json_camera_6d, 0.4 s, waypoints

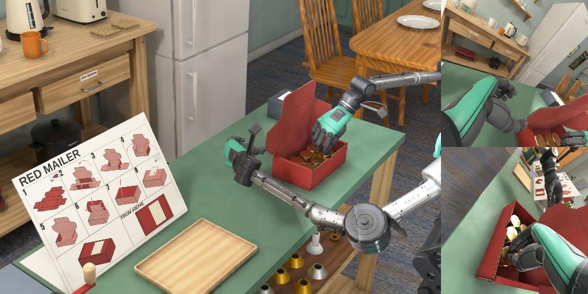R 332 6 1830, -16 77 62, -75 31 -58, 7, tips 15 36 124, 21 56 125, 4 58 125, -12 59 121, -28 61 109. L 87 -4 1670, 52 -10 85, 83 29 -48, 57, tips 15 -8 125, 21 -79 125, 5 -80 125, -12 -80 122, -27 -82 109. Base. Camera 1805, 1 -86 -50
{"right": {"position": [0.332, 0.006, 1.830], "rotation": [0.640, 0.562, -0.524, -0.751, 0.314, -0.581], "gripper": 0.007, "thumb": [0.015, 0.036, 0.124], "index": [0.021, 0.056, 0.125], "middle": [0.004, 0.058, 0.125], "ring": [-0.012, 0.059, 0.121], "little": [-0.028, 0.061, 0.109]}, "left": {"position": [0.087, -0.004, 1.670], "rotation": [0.201, -0.952, -0.231, 0.827, 0.291, -0.481], "gripper": 0.057, "thumb": [0.015, -0.008, 0.125], "index": [0.021, -0.079, 0.125], "middle": [0.005, -0.080, 0.125], "ring": [-0.012, -0.080, 0.122], "little": [-0.027, -0.082, 0.109]}, "base": [0.000, 0.000, 0.000]}

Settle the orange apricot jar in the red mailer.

{"right": {"position": [0.334, 0.016, 1.837], "rotation": [0.639, 0.552, -0.536, -0.757, 0.324, -0.568], "gripper": 0.013, "thumb": [0.015, 0.035, 0.124], "index": [0.023, 0.067, 0.128], "middle": [0.004, 0.058, 0.125], "ring": [-0.012, 0.059, 0.121], "little": [-0.028, 0.061, 0.109]}, "left": {"position": [0.074, -0.009, 1.695], "rotation": [0.197, -0.953, -0.228, 0.832, 0.286, -0.475], "gripper": 0.047, "thumb": [0.015, -0.017, 0.124], "index": [0.021, -0.076, 0.126], "middle": [0.004, -0.077, 0.125], "ring": [-0.012, -0.079, 0.122], "little": [-0.027, -0.081, 0.109]}, "base": [0.000, 0.000, 0.000]}
